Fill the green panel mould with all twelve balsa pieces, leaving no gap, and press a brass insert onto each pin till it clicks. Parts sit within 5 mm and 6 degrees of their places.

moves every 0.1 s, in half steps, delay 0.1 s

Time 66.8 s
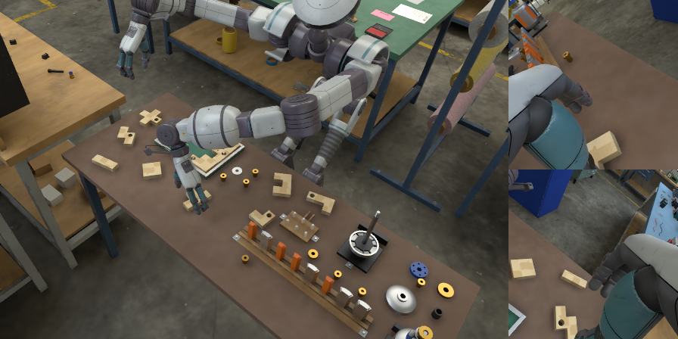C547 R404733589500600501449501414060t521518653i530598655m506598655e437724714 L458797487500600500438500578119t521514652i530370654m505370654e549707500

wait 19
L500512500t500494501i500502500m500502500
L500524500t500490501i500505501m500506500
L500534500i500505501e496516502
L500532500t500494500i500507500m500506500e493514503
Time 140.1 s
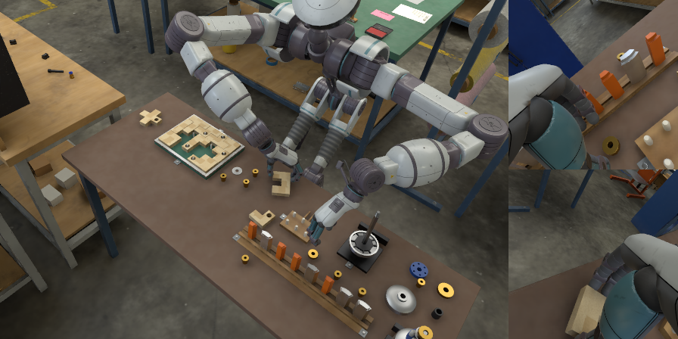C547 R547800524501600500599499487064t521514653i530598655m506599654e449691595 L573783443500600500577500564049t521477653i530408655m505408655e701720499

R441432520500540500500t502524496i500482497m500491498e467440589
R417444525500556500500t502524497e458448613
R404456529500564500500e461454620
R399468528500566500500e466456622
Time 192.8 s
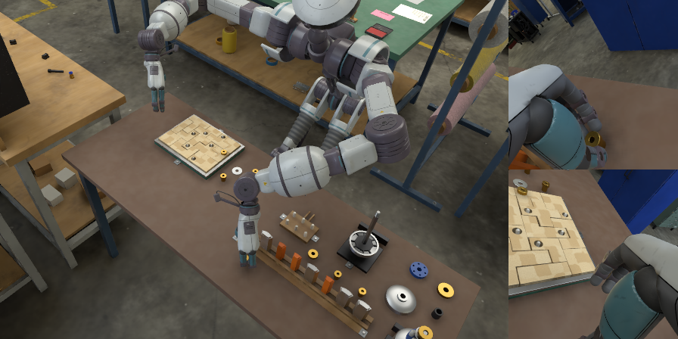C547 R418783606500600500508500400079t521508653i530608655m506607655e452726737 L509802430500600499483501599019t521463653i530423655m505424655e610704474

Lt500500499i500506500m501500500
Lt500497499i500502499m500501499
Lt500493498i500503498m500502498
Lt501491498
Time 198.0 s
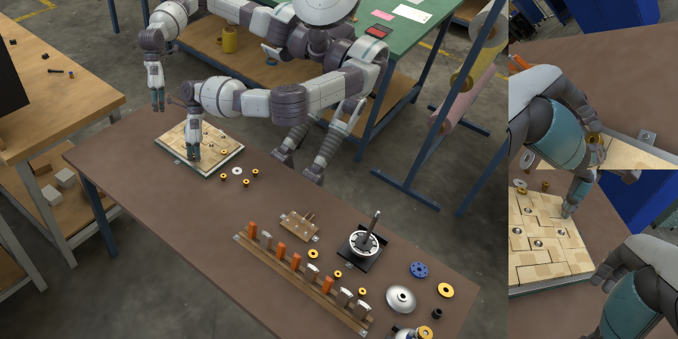C547 R418783606500600500508500400079t521508653i530608655m506607655e452726737 L456798542497600498483502599015t522461653i530426654m506425654e540705509

hold
Lt501496499i500503499m500502500
L500500500t499500500i500501500m500499500
Lt500501500i500499500
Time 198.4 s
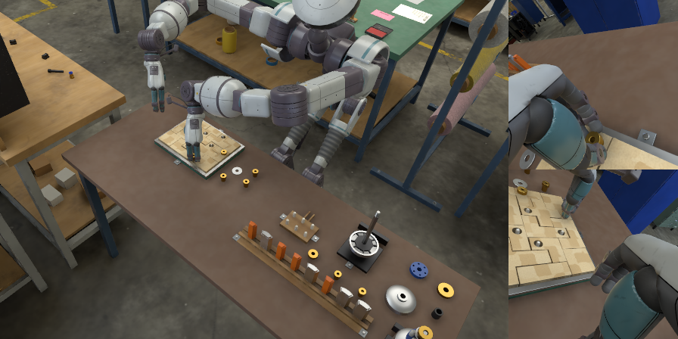C547 R418783606500600500508500400079t521508653i530608655m506607655e452726737 L456798542497600498483502599016t522462653i531425654m506425655e540705509

hold
Lt500501500i500499500m500499500
Li500499500m500498500
L500490500t500505500i500494500m500494500
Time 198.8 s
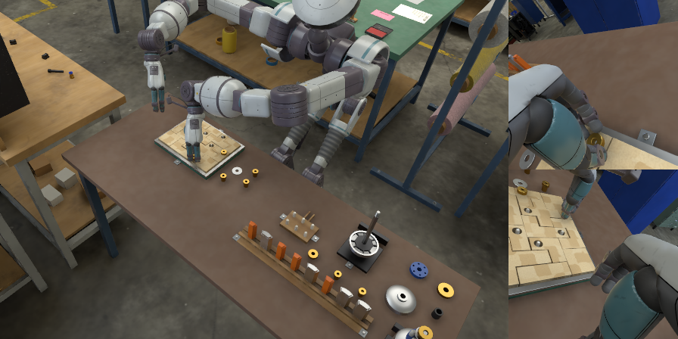C547 R418783606500600500508500400079t521508653i530608655m506607655e452726737 L456798542497600498483502599019t522463653i531424655m506423654e540705509

L501482502t500508500i500491500m500491500
L500476504t500507500i499491500m500492500
L502478510m500495500
L504486524501500497500e496512500
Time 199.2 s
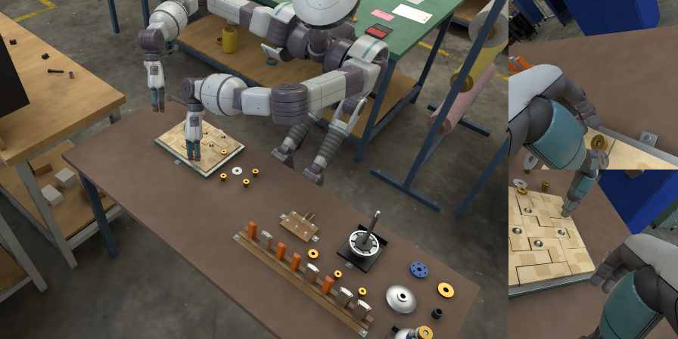C547 R418783606500600500508500400079t521508653i530608655m506607655e452726737 L456794543497600498483501599036t521470653i530414654m506414654e540703509

L504494537503500497500i500499500e490538502
L504504535503500497500e491548499
L503508523e492538501
L503520512e497540497
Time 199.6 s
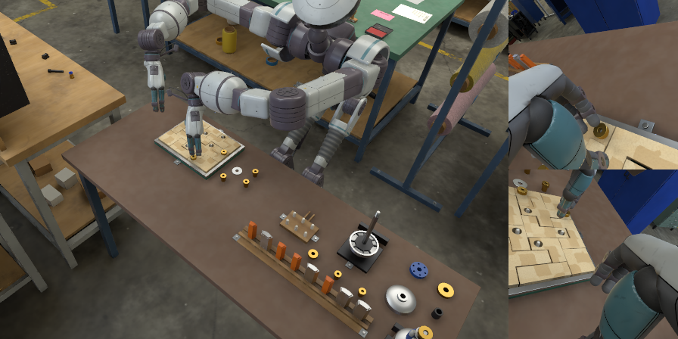C547 R418783606500600500508500400079t521508653i530608655m506607655e452726737 L457794549499600499483500599038t521471653i530413655m506413654e539710509

L500524504e498540496
L500530500
L500528500
L501534502
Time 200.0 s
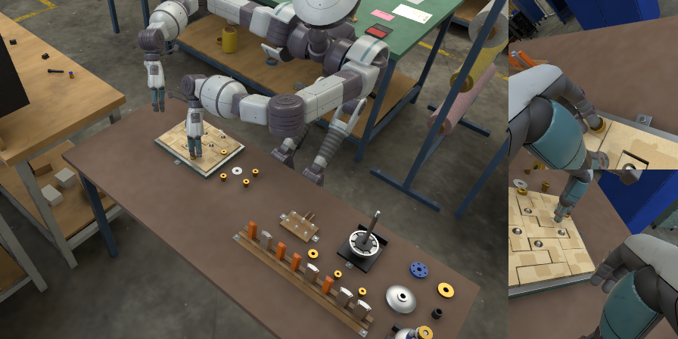C547 R418783606500600500508500400079t521508653i530608655m506607655e452726737 L457796550498600498483502598037t521471653i530414654m506413654e538715509

L501538502
Li500498502
hold
Li500497502
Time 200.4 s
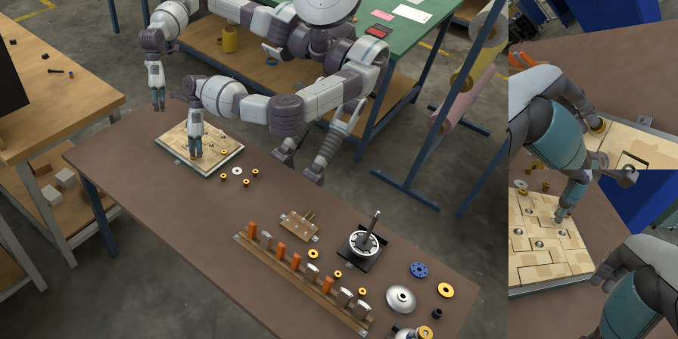C547 R418783606500600500508500400079t521508653i530608655m506607655e452726737 L457797550497600496483504598037t521471653i530415654m506413654e538715509

Li500496502
hold
R496498500500502500500 L500522500507502497500t500502500i500493502m500498500
R494488502500504500500 L500498500504500498500
R489470509500512500500 L503480497502500499500t500502500i500493502m500498500e507482495
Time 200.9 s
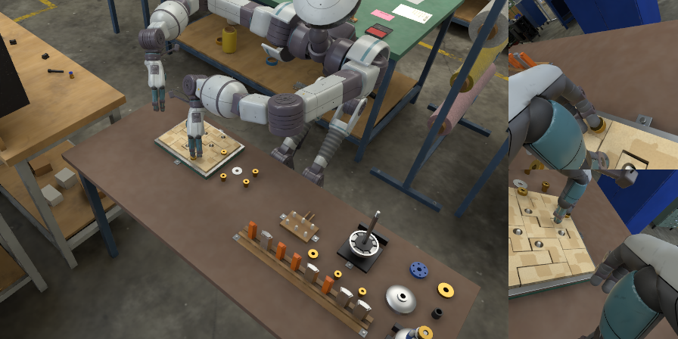C547 R418782606500600500507500400079t521508653i530608655m506607655e453726737 L457796550497600495483504598040t521472653i530412655m506412654e538715509

R478452520500522500500 L507468491i500494502e510466494
R464438532500534500500 L520466481502504499500i500501499e523438486
R452430541500546500500 L536472468502508499500i500504499e538440471
R445430546500550500500 L553480450502514499500i500503499e561454453
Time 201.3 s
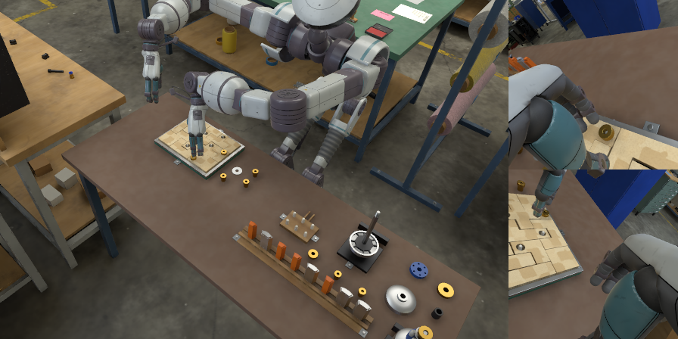C547 R411770612501600500485500401079t521508653i530608655m506607655e456728741 L461791546497600496486504599043t521473653i530409655m506411654e542705507

R447438544501550502500e518508518 L564488435504516498500e581472434
R452454537503544501500e511510511 L574496427506518498500e591480432
R462470529503536501500 L576502428505520496500e599486431
R472484520500524500500 L570506433503518497500e591488443
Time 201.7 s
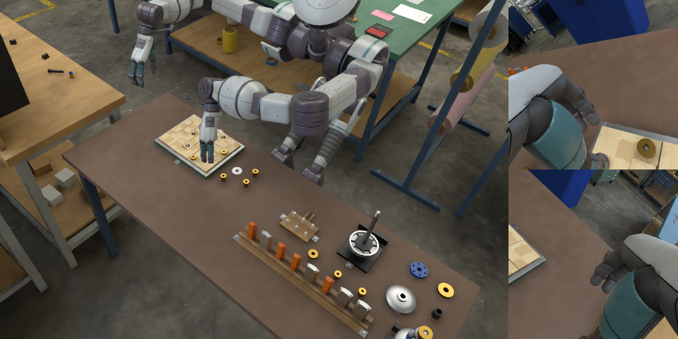C547 R402760620501600500456500410079t521508653i530608655m506607655e459729744 L475789533498600498498502600042t521473653i530410655m506411654e560701493

R482498514501514502500 L561512443501516497500e583496451
R490506508501508502500 L550518453502512499500e567498464
L537520463502510499500e553504472
L524522475
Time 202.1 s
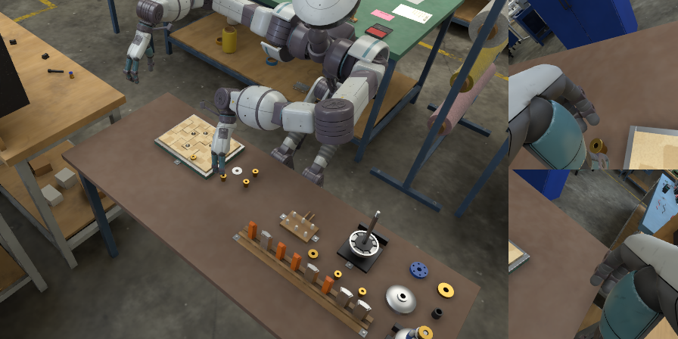C547 R399760622500600500449500414079t521508653i530608655m506607655e460729745 L485792523499600500508501600042t521473653i530410655m506411654e574700485

L513518488499504498500
L505512496
L500506500500500500500
L500502500
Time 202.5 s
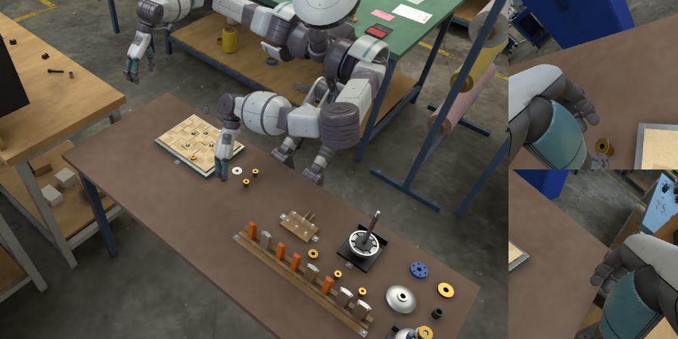C547 R399760622500600500449500414079t521508653i530608655m506607655e460729745 L487795521500600499509501600042t521473653i530410655m506411654e576702484

R500500500
hold
L500502500t500498500i500503500m500502500
L500512500t500495500i500507500m500505500
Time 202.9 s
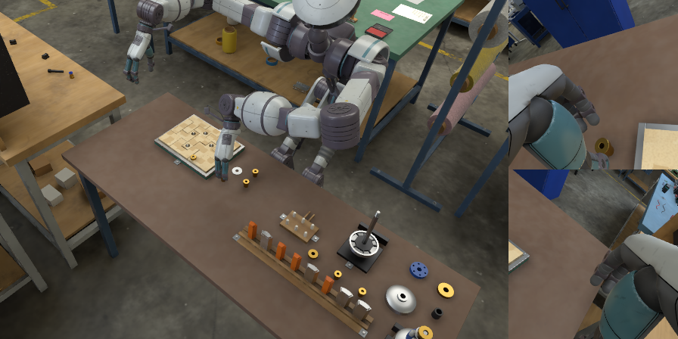C547 R399760621500600500449500414079t521508653i530608655m506607655e460729745 L487795521499600500509500600041t521473653i530411655m506411654e576702484

L501522502
L500530500t500496500i500507500m500505500
L500532500t500496500i500507500m500505500
L500528500t500496500i500507500m500505500e494512500
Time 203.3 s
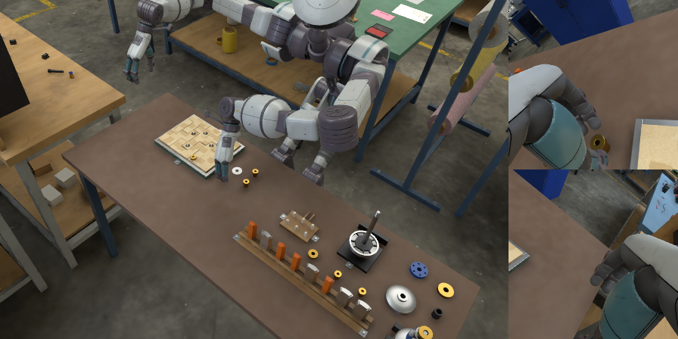C547 R399760622500600500449500414079t521508653i530608655m506607655e460729745 L487800521500600500509500600028t522467653i530420655m506418654e575705484

L501520502t500496500i500507499m500505500
Lt500496500i500502499m500505500
Lt500495500m500505500
Lt500501500i500499500m500505500
